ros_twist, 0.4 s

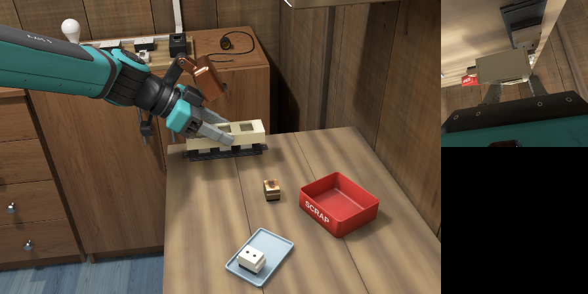R 648 -6 870, 58 -55 -60, 69 73 0, 49. Camera 137 -481 1290, 60 58 -55, 66 -75 -6

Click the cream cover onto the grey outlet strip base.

twist: {linear: {x: 0.021, y: 0.024, z: -0.074}, angular: {x: 0.00, y: 0.00, z: 0.00}}
gripper: {position: 0.038}
